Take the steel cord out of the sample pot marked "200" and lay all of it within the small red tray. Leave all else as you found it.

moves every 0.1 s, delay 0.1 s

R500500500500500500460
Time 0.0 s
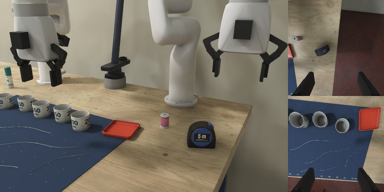C520 R435549403500600500591500459089e398469502 L553543390500600500591500459089e527451489

R504502506500500500460
R511505515500500500460
R522509527500500500460
R529512536500500500460
R531519539500500500460
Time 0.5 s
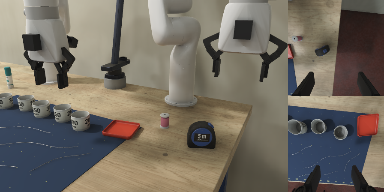C520 R440552411500600500591500459063e399467505 L553543390500600500591500459089e527451489

R529528537500500500460
R520532527500500500464
R511530516
R504519505
R501510502
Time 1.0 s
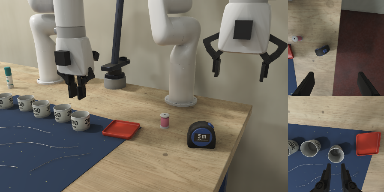C520 R451565424500600500591500459018e401464510 L553543390500600500591500459089e527451489

hold
hold
hold
R500507500
R500514500
R500524502
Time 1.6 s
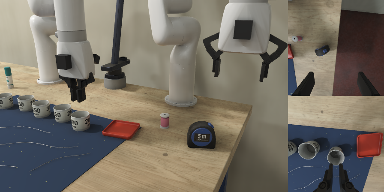C520 R451567424500600499591499459014e401464509 L553542390500600500591500459089e527451489

R500526500
R500529500
R500528500
R500525500
R500520500
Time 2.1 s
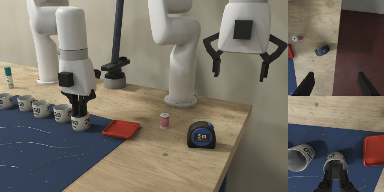C520 R451580424500600500591500459014e403468505 L553542390500600500591500459089e527451489

R500514500e506505496
R500511501
hold
hold
R499501500
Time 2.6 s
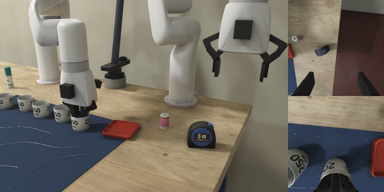C520 R451587424500600500591500459014e405471502 L553543390500600500591500459089e527451489

hold
hold
R500501500500500500486
hold
hold
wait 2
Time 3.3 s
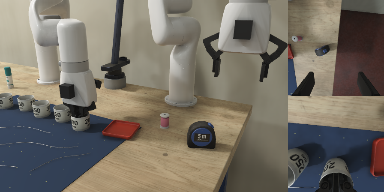C520 R451587424500600500591499459005e405471502 L553543390500600500591500459089e527451489

hold
hold
hold
hold
R500493500
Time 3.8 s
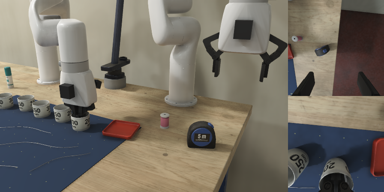C520 R451587424500600500591500459001e405471502 L553543390500600500591500459089e527451489

R500482500
R501465499
R501453499
R500446499
R499445500
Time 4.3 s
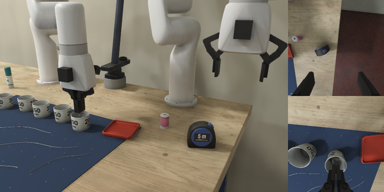C520 R451572424501600499591499459001e403466507 L553543390500600500591500459089e527451489

R500451500
R501463500
R500480500
R499490499
hold
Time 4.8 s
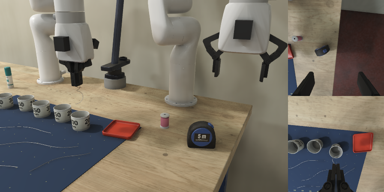C520 R451554424500600500591499459001e400462513 L553543390500600500591500459089e527451489

hold
hold
hold
hold
hold
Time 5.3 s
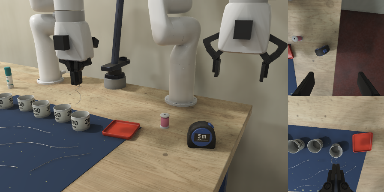C520 R451554424500600500591500459001e400462513 L553543390500600500591500459089e527451489

hold
hold
hold
hold
R502500500
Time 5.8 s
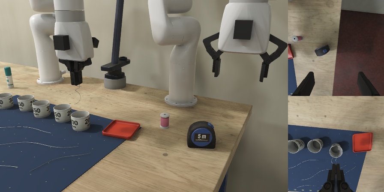C520 R451554424500600500591500459001e400462513 L553543390500600500591500459089e527451489

R510500499
R520500497
R533500495
R539500492
R545500492
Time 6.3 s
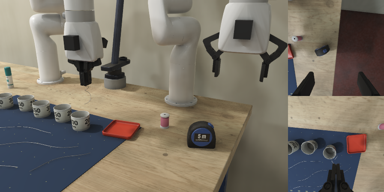C520 R460554423501600500591499459001e402464510 L553542390500600500591500459089e527451489

R544502492e525523484
R541509492
R538517493
R525530495
R514537497
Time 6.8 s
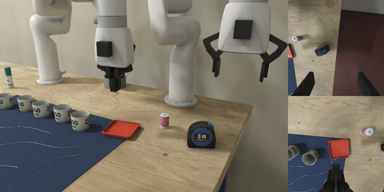C520 R481558419500600500591500459001e414476502 L553542390500600500591500459089e527451490

R503540498
R501536500
R500532500
R500530500500500500500
R500527500
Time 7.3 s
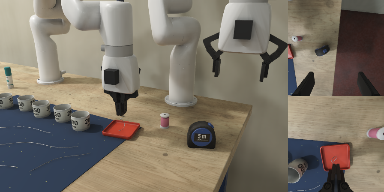C520 R483576419500600500591500459001e417483497 L553542390500600500591500459089e527451489

R500522500
R500516500
R499511500
R499506500
R500501499
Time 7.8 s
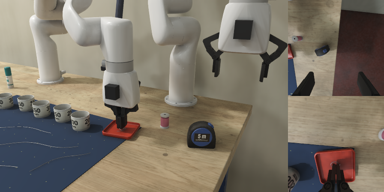C520 R483585419500600500591500459001e419487495 L553543390500600500591500459089e527451489

hold
hold
hold
R500500500500500500524
hold
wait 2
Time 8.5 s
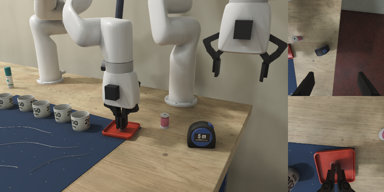C520 R483585418500600500591500459008e419487495 L553543390500600500591500459089e527451489

hold
hold
R500498500500500500540
R500491500500500500540
R500481500500500500540
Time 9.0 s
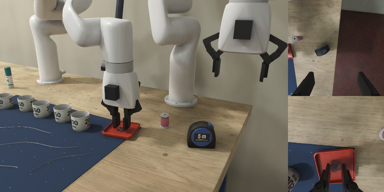C520 R483585419500600500591500459025e419487495 L553543390500600500591500459089e527451489

R500470500500500500540
R500462500500500500540
R500458500500500500540
R501459500500500500540
R500469500500500500533
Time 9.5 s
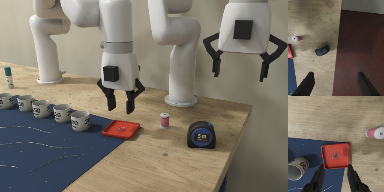C520 R483570418500600500591500459056e416481498 L553543390500600500591500459089e527451489

R500479500e502496505
R499488499
hold
hold
hold
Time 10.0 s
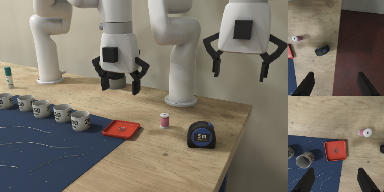C520 R483560419500600500591499459089e416479500 L553543390500600500591500459089e527451489

hold
hold
hold
hold
hold
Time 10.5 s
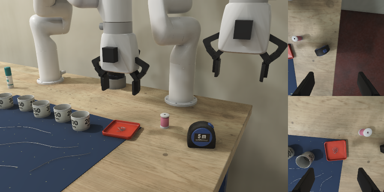C520 R483560418500600500591500459089e416479500 L553543390500600500591500459089e527451489

hold
hold
hold
hold
hold
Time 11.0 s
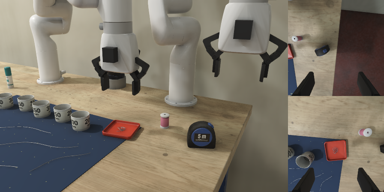C520 R483560418500600500591500459089e416479500 L553543390500600500591500459089e527451489

done
